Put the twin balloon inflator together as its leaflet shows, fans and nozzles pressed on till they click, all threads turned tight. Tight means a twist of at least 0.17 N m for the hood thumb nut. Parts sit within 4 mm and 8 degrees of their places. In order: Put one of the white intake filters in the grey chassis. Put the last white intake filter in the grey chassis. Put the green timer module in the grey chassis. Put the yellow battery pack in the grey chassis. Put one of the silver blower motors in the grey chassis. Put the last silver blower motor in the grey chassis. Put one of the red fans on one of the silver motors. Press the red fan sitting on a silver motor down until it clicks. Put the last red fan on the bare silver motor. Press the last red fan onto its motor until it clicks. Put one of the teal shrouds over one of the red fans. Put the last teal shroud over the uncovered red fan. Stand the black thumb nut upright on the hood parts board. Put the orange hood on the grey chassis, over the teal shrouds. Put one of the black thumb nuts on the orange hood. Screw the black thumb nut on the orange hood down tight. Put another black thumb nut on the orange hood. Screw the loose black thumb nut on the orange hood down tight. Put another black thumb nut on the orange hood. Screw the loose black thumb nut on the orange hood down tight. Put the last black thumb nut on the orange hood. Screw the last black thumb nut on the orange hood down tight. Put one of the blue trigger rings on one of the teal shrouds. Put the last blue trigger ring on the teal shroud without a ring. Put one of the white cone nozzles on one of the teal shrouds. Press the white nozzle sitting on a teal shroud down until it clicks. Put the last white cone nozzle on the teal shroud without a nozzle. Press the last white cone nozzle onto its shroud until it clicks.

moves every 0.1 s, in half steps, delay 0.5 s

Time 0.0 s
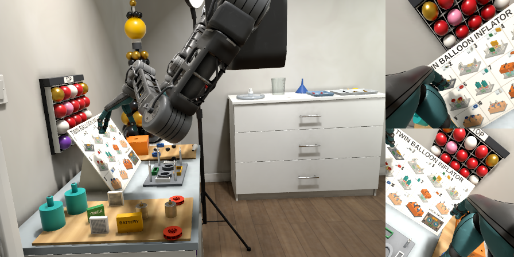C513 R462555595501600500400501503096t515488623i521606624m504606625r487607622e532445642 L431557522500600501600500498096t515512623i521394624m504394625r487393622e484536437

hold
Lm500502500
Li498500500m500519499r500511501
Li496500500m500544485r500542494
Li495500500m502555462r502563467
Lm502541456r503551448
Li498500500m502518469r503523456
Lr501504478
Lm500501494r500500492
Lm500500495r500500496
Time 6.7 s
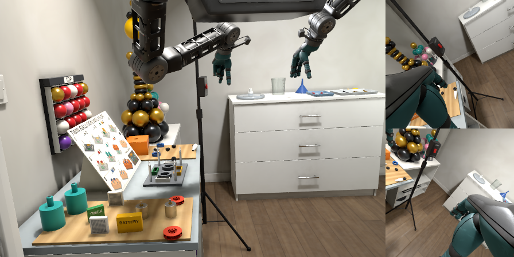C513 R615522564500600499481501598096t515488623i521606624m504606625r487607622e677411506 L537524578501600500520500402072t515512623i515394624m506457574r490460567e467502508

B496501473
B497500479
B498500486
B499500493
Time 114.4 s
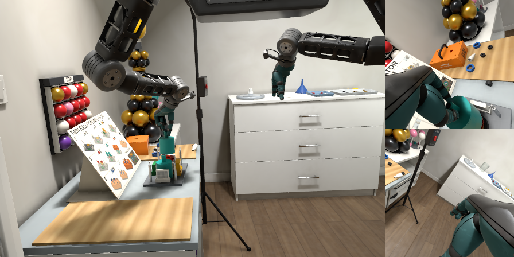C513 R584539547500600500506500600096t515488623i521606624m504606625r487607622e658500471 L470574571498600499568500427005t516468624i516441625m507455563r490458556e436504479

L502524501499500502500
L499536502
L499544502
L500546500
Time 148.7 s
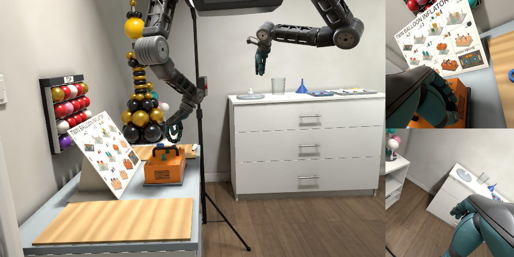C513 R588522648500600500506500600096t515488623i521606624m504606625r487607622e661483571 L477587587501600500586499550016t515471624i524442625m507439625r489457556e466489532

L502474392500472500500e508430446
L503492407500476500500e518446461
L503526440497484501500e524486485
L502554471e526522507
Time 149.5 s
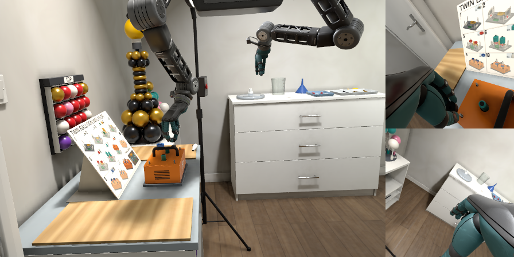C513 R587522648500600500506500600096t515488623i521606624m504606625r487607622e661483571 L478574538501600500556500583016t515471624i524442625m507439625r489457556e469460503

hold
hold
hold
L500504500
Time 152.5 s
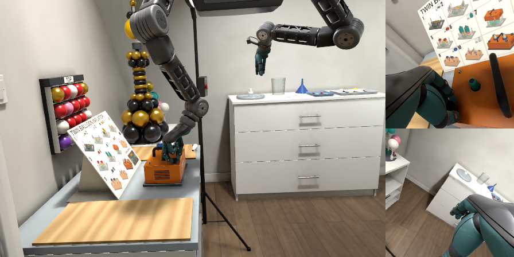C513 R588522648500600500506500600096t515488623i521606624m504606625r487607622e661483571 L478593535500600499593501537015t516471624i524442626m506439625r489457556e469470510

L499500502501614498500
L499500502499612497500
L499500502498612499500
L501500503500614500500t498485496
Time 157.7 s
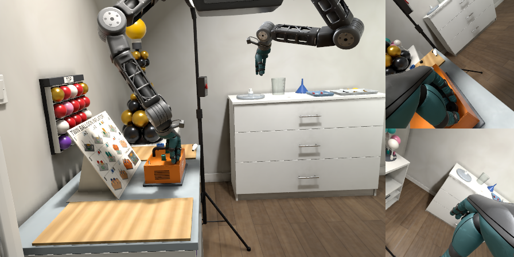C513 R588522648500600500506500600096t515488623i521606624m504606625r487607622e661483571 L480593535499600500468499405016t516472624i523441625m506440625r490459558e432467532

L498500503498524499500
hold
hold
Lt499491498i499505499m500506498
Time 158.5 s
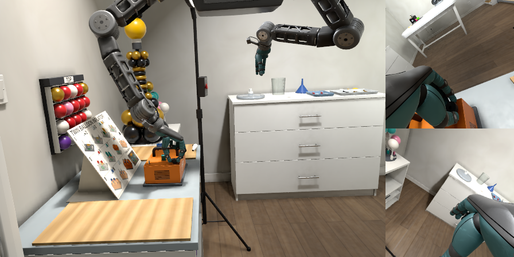C513 R588522648500600500506500600096t515488623i521606624m504606625r487607622e661483571 L480593534500600499402500478016t515471624i523441625m507439625r489458556e420465554

Lt500506500i500491500m500492500r500501504
Lt500502500m500494499r501502506
Lt500499500i500496500m500497500r501502507
L501500498500492500500r500501505
L503500499500452500500r500500504
L503500499502410501500
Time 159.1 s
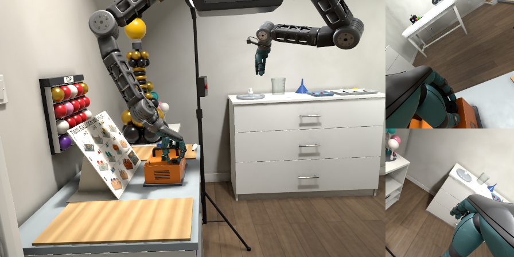C513 R588522648500600500506500600096t515488623i521606624m504606625r487607622e661483571 L480593535500600499402500478025t515476624i524436626m507435626r489458556e420465554

L501500498501390503500
L497500501501386503500
L498500503502384501500e552508419
L499500502502384501500
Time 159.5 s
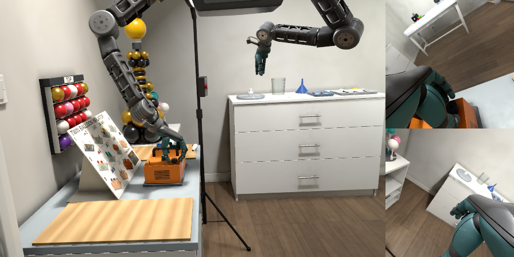C513 R587522648500600500506500600096t515488623i521606624m504606625r487607622e661483571 L480593535500600500404500472031t515476624i524430626m507430625r490460564e420465554

L498500499501384503500
L497500501501384503500
L498500499501384503500
L498500499501384503500
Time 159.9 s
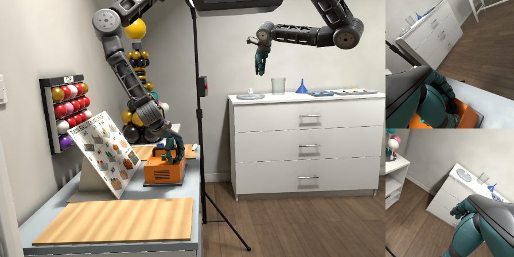C513 R587522648500600500506500600096t515488623i521606624m504606625r487607622e661483571 L480593535500600499453499412030t515476624i524431626m507430626r490460566e427467540

L500500500501384503500
L500498500501384503500t500496500i500506500m500506500
L498500499499384502500
L498500499499386502500i500506500m500506500e564504474
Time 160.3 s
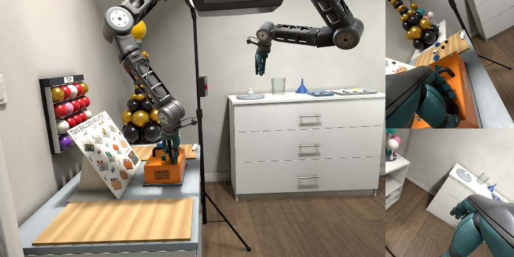C513 R588522648500600500506500600096t515488623i521606624m504606625r487607622e661483571 L479593535501600499535499406030t515476624i524431626m507430626r490460566e439469525

L500500500501386503500t500501500i500506500m500506500
L500500500501402503500i500506500m500506500
L500500500500478500500i500506500m500506500e511502498
L501500503500562500500i500506499m499501499
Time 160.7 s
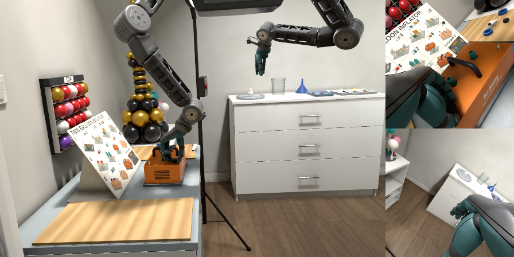C513 R588522648500600500506500600096t515488623i521606624m504606625r487607622e661483571 L478593535500600500593500464026t515474624i524433626m507433626r490460566e453469515

L501500503500604500500t500497500i499503499m499503498
L503500502499612497500t500490498i499504498m499504498r500500499e436498526
L504500500499614497500t500485496i498506497m500507497r500500497
L503500499501612498500t500485496i498508497m500508497
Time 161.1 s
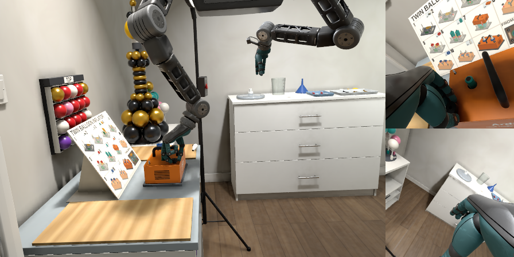C513 R588522648500600500506500600096t515488623i521606624m504606625r487607622e661483571 L478593535500600500593500536020t515474624i524441626m507439626r490460566e467470510

L503500499501610498500i498508497m500508497r500500497
L501498498498610499500r500500497
L501498498498612499500
L501500498499612497500r500500497
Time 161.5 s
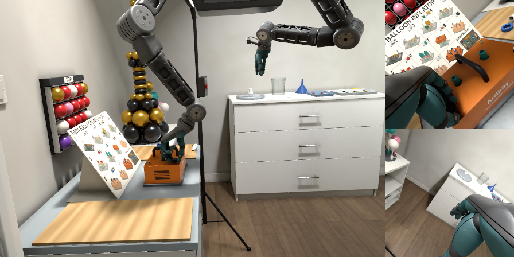C513 R587522648500600500506500600096t515488623i521606624m504606625r487607622e661483571 L478593535500600499593500463017t516473624i524442626m506440626r490460565e457470514

L499500497499610497500
L499498497499610497500r500499497
L498498499498612499500
L498500499498612499500
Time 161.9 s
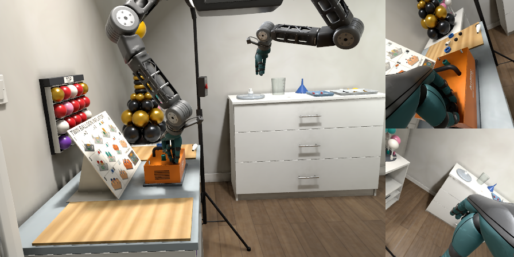C513 R588522648500600500506500600096t515488623i521606624m504606625r487607622e661483571 L479593535499600500536500407016t516473624i523442625m506440626r490460561e444469522

L498500499498610499500t499486497r500499498
L498498499498602499500
L497498501498566499500
hold
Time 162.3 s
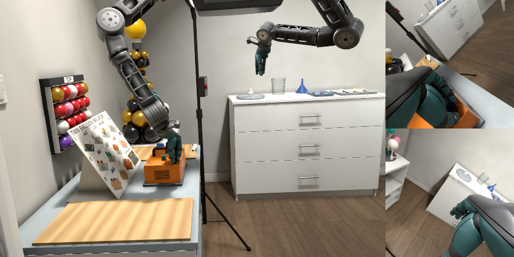C513 R588522648500600500506500600096t515488623i521606624m504606625r487607622e661483571 L480593535500600500456500410016t516472624i523442625m506440626r490459558e431467534

hold
hold
Lt499490497i499507498m500507497r500499500
Lt500497499i500502499m500502499
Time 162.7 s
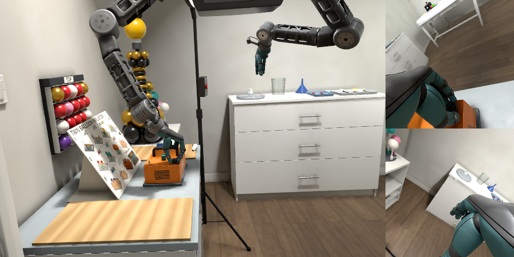C513 R588522648500600500506500600096t515488623i521606624m504606625r487607622e661483571 L480593534499600500406499466016t515472624i523442625m506440626r490458556e422466550

L498500503500498500500t500501500i500499500m500499500r500501500
Lt500503500i500497500m500497500r500501500
Lt500505500i499496500m500496500
Lt500506500i499490499m500491499r500501504
Lt500501500i500490499r500502507
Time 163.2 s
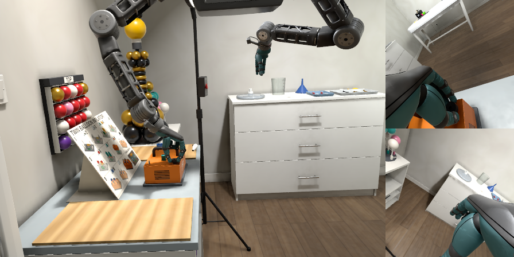C513 R588522648500600500506500600096t515488623i521606624m504606625r487607622e661483571 L480593534500600500404500470016t515472624i523441626m506440626r490458556e421465552

Li500495500m500496499r500501508
L502500501500492500500
L503500502500456500500i500502500m500502500r500500503
L503500499500416500500r500500502
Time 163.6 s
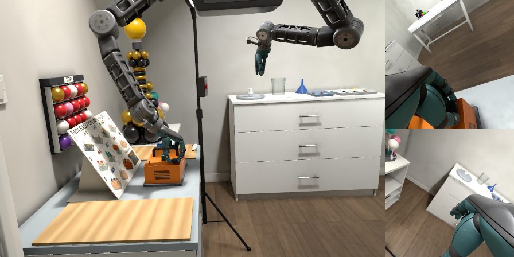C513 R588522648500600500506500600096t515488623i521606624m504606625r487607622e661483571 L480593534500600500404500470023t515475624i524437626m507436626r490458556e421465552

L501500498500394500500
L499500502502390501500
L498500503501390503500
L499500502501390503500
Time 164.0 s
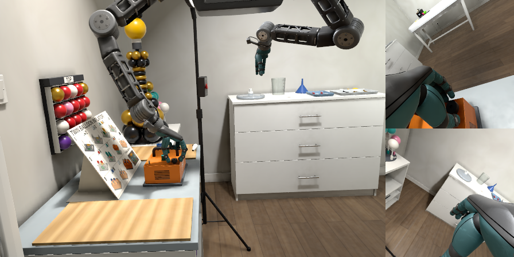C513 R588522648500600500506500600096t515488623i521606624m504606625r487607622e661483571 L480593535500600500405500468032t515476624i523429625m507429625r490460564e421465552

L497500501501390503500
L497500501501390503500e565506432
L498500499501390503500
L498500499501390503500
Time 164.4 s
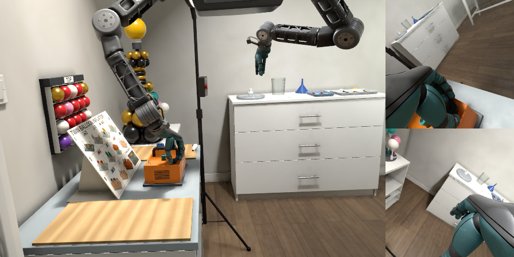C513 R587522648500600500506500600096t515488623i521606624m504606625r487607622e661483571 L480593535501600499447500415030t515476624i523431625m507431625r490460566e427467540

L499500502501390503500
L499500502501390503500t500495500i500504500m500505500
L498500499501392503500
L499500497501392503500t500495500i500504500m500505500e561506475
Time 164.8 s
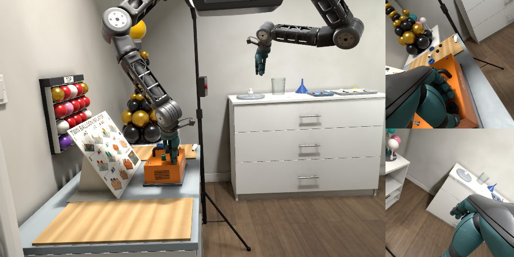C513 R587522648500600500506500600096t515488623i521606624m504606625r487607622e661483571 L479593535501600499525499403030t515476624i523431625m507431625r490460566e439469526

L498500499501392503500t500501500i500504500m500505500
L500500500499406502500t500501500i500504500m500505500
L499500502500482500500i500504500m500505500
L501500503500564500500i500504501m500501500e463500514
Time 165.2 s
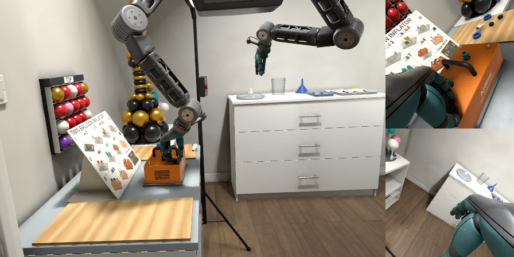C513 R588522648500600500506500600096t515488623i521606624m504606625r487607622e661483571 L479593535500600500587499451028t515475624i523432625m507432625r490460566e453469516

L499500502500606500500i500504500
L501500506501612498500t500496499i500501499m500503499
L503500502499612497500t501490498i500502499m499506498r500500499
L503500499498612499500t501485496i499503498m499509496r500500497
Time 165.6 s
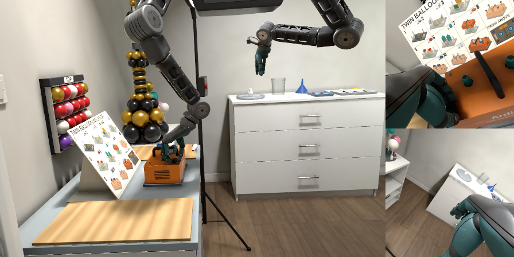C513 R588522648500600500506500600096t515488623i521606624m504606625r487607622e661483571 L478593534500600500597500525021t514474625i523437625m507438626r490460566e465470511

L501500498500612500500t500487497i499504499
L500500500501612498500t499487496i499505498r500500497
L500498500499612497500t498486496r500500497
L500498500499610497500
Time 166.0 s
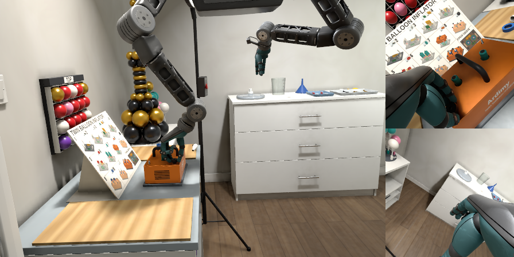C513 R588522648500600500506500600096t515488623i521606624m504606625r487607622e661483571 L479593535500600500594500465019t515474625i523441625m507439626r490460566e455470515

L500500500499610497500r500500497
L500500500498610499500
L500498500498612499500r500499497
L500498500499612497500
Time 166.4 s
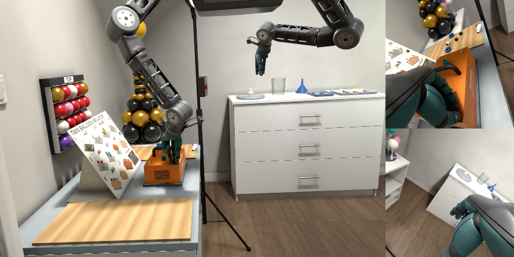C513 R588522648500600500506500600096t515488623i521606624m504606625r487607622e661483571 L479593535499600500537500407016t517472624i523441625m506440626r490460563e442469523

L499498502499610497500
L499498502498602499500t497487496r500499498
L499498502498566499500
hold
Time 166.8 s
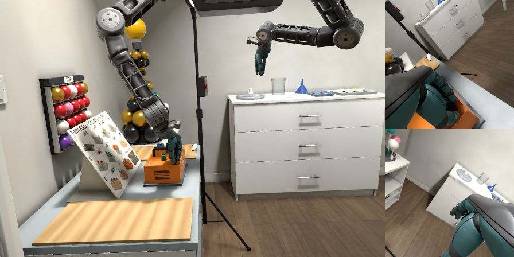C513 R588522648500600500506500600096t515488623i521606624m504606625r487607622e661483571 L480593535499600500457500410016t516471624i523441625m506440626r490459559e429467536

hold
hold
L500500504500500500500t498492498i500503499m500507497r500499500
Lt499497499i500501499m500502499r500499500
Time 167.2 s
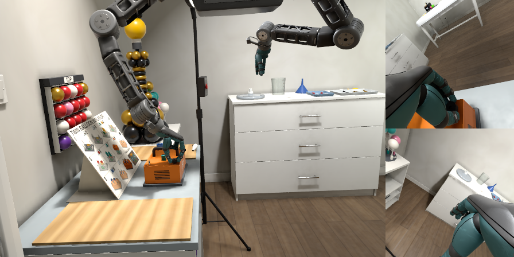C513 R588522648500600500506500600096t515488623i521606624m504606625r487607622e661483571 L480593534500600500405500468016t516471624i523441625m506440626r490458557e421466552

Lt500501500i500499500m500499500r500501500
Lt500503500i500497500m500497500r500501500
Lt500505500i500495500m500495500
Lt499506500i500492501m500492500r500501504
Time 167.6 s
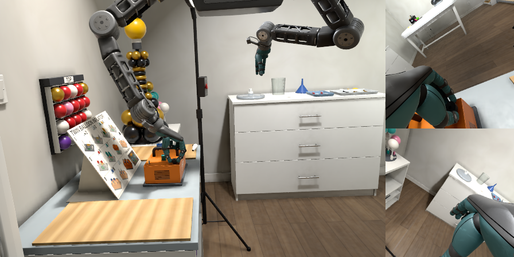C513 R588522648500600500506500600096t515488623i521606624m504606625r487607622e661483571 L480593534500600499402500479016t515471624i523440625m506439626r490458556e420466554

Lt499502500m500494500r500501506
Lr500500507
L501500498500492500500t500498500i500499500r500501506
L503500499500452500500m500500499r500501504
L503500499500410500500r500501503
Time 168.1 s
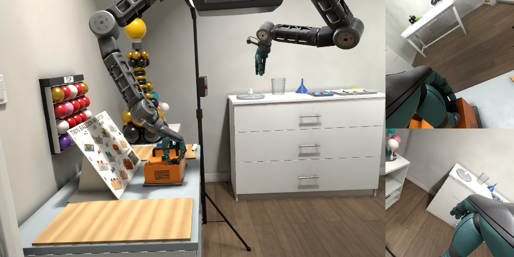C513 R587522648500600500506500600096t515488623i521606624m504606625r487607622e661483571 L480593535500600500402500479023t516474624i524437625m506436626r490458556e420466555

L501500498501390503500
L497500501501386503500
L497500501502384501500
L499500502502384501500e558508421
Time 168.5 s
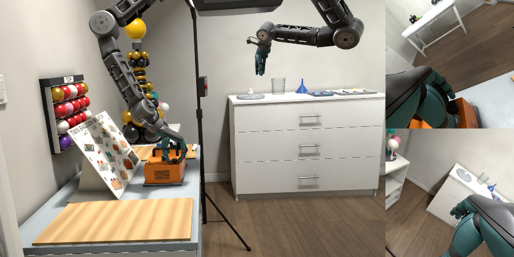C513 R587522648500600500506500600096t515488623i521606624m504606625r487607622e661483571 L480593535500600500403500477031t515477624i524431626m506430626r490459563e420466554

L500500500501384503500
L498500499501384503500
L497500501501384503500
L498500499501384503500
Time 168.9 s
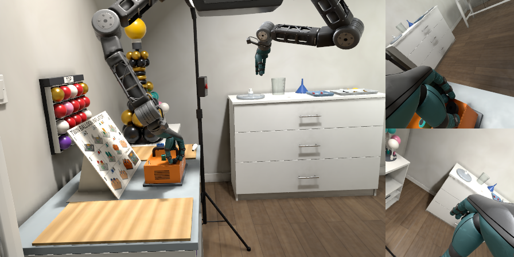C513 R588522648500600500506500600096t515488623i521606624m504606625r487607622e661483571 L480593535500600499443499418030t515476624i524431626m506430625r490460566e427467541

L498500499501384503500
L500498500501384503500t500496500i500506500m500504500
L500498500501384503500
L501500498499386502500t500496500i500506500m500504500e563506476
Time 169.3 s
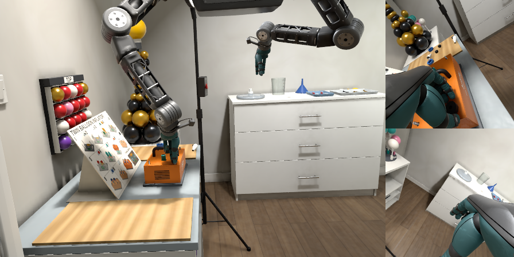C513 R588522648500600500506500600096t515488623i521606624m504606625r487607622e661483571 L479594535501600499524499403030t515476624i524431626m506430625r490460566e439469526

L498500499499386502500t500501500i500506500m500504501
L499500502502402501500i500506500m500504501
L500500500500478500500i500506500m500505500
L500500500500562500500i500501500m500506500e464500512
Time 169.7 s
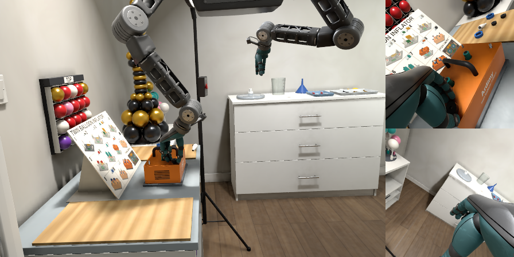C513 R588522648500600500506500600096t515488623i521606624m504606625r487607622e661483571 L478593535500600500588500453028t515475624i524432626m506431625r490460566e453470516

L501500503500604500500t500496500i499503499m500502499
L502500504500612500500t500491498i499505498m500502498r500500498
L503500502498614499500t501486497i498508497m500503498r500500497
L502500501499612497500m500505498
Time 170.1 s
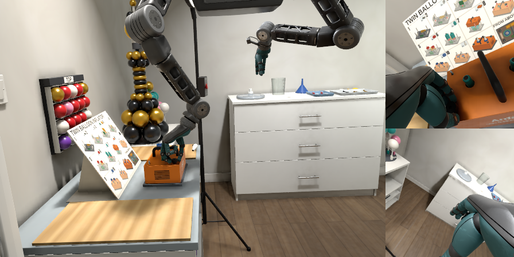C513 R588522648500600500506500600096t515488623i521606624m504606625r487607622e661483571 L478593535500600500595500532021t515474624i524440626m506436626r490460566e466470511

L502500501499610497500t500491498i499506498m500504498r500500497e432498544
L503500499501610498500i499506498r500500497
L503500499501612498500
L503500499499612497500r500500497
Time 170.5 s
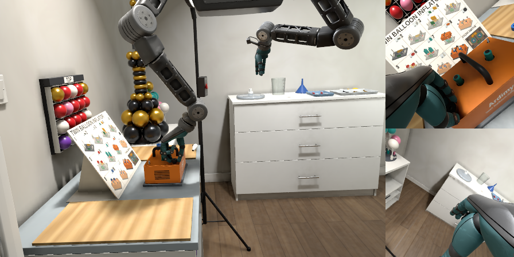C513 R588522648500600500506500600096t515488623i521606624m504606625r487607622e661483571 L478593535499600500596501473018t515473624i524441626m506439625r490460566e457470514

L501498498498610499500
L501498498498610499500t500490498r500499497
L501500498499610497500t500488497i499507498m500505499
L500500500499610497500t500487496i499508497m500506498r500499498
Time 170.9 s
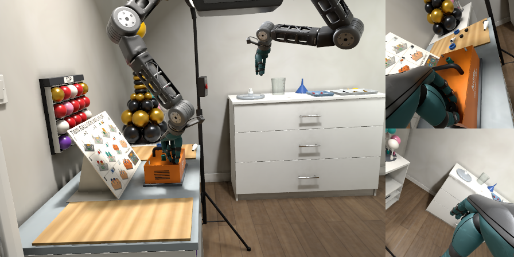C513 R587522648500600500506500600096t515488623i521606624m504606625r487607622e661483571 L479593535499600500545500410017t515472624i524442626m506440625r490460562e443469523

L500498500498610499500r500499499
L500498500498602499500r500499499
L500500500498564499500r500499499
L500500500498524499500
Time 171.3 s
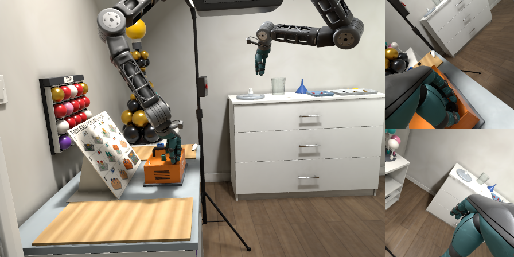C513 R588522648500600500506500600096t515488623i521606624m504606625r487607622e661483571 L480594535499600500464499407017t515472624i524441626m506439625r490460558e430468535

hold
hold
Lt499491498i498506498m500505498r500499500
Lt500497499i499502499m500502499r500499500
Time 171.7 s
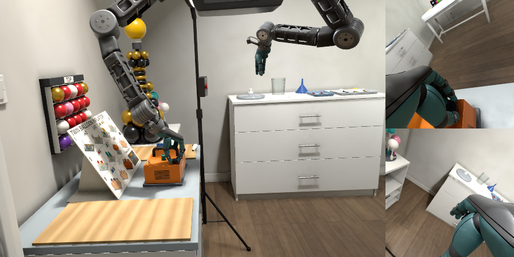C513 R588522648500600500506500600096t515488623i521606624m504606625r487607622e661483571 L480593535499600500408499461016t516471624i525442625m506439625r490458557e422466551

L499498502t500501500i500499500m500499500r500501500
Lt500503500i500497500m500497500r500501500
Lt500505500i500495500m500495500
L502500501t500506500i500490500m500492500r500501504
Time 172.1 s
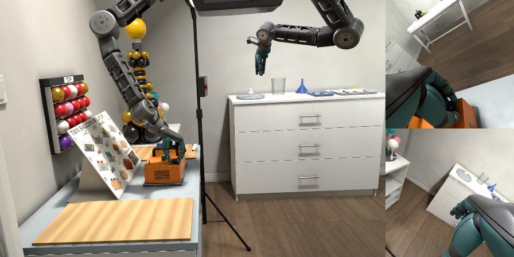C513 R588522648500600500506500600096t515488623i521606624m504606625r487607622e661483571 L480594535500600500404500471016t515472624i525441625m506439625r490457556e421466553

Lt500501500i499490499m500494500r500501505
Li499495500m500497500r500501505
L500500500500492500500r500501506
L500500500500456500500i500501500r500501505
L502500501500416500500i500501500
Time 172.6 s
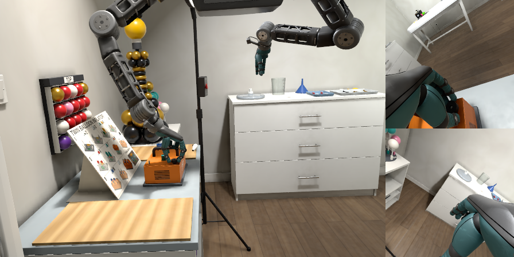C513 R588522648500600500506500600096t515488623i521606624m504606625r487607622e661483571 L480593535500600500404500471025t515476624i525437626m506435625r490458556e421466553

L500500500500396500500
L499500502502390501500r500500501e545508422
L498502503501390503500
L498500499501390503500
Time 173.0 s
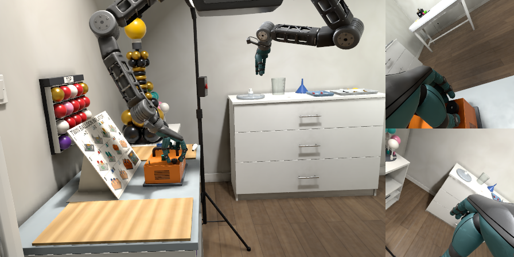C513 R587522648500600500506500600096t515488623i521606624m504606625r487607622e661483571 L480593535500600500406500465031t516476624i524430626m506430625r490460563e421466553

L499500502501390503500
L497500501501390503500
L499500502501390503500
L499500502501390503500
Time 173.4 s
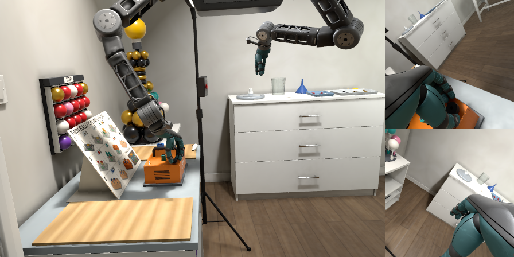C513 R587522648500600500506500600096t515488623i521606624m504606625r487607622e661483571 L480593535501600499455500411030t516476624i524430625m506430625r490460566e427467540

L498500499501390503500
L498500499501390503500t499496500i500505500m500505500
L498500499501392503500
L499500502501392503500i500505500m500505500
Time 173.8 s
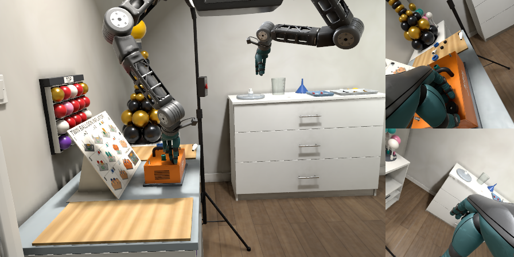C513 R588522648500600500506500600096t515488623i521606624m504606625r487607622e661483571 L479594535500600499533499406030t516476624i524430625m506430625r490460566e439469526

L498500499501392503500t500501500i500506500m500505500e557506477
L499500502499406502500i500505500m500505500
L499500502500482500500i500506500m500505500
L502500501500564500500i500506500m500500499
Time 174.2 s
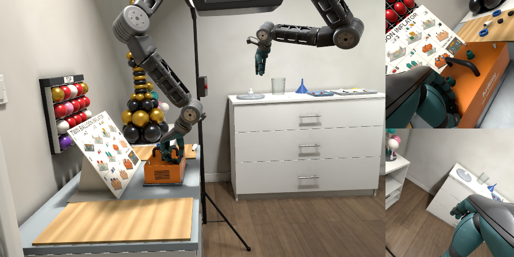C513 R588522648500600500506500600096t515488623i521606624m504606625r487607622e661483571 L479594535500600500591500459026t515474624i524433626m506433625r490460566e452470516

L502500501500606500500i500506500m500500499e442498525
L503500502501614498500t501496500i499502499m500503499
L502500501499612497500t501491498i498505497m500506498r500500498
L501500498498612499500t501485496i498505497m500508497r500500497
